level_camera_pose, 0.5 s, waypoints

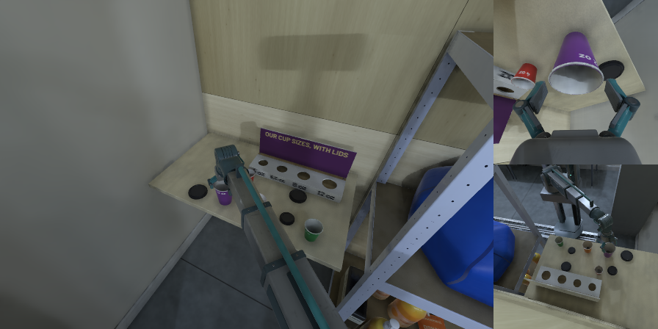R -100 670 659, -13 93 35, -93 1 -37, 96. Camera 783, 0 65 76, 100 0 0
R475667415487593535407501463096

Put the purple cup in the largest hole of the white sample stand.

R475671415
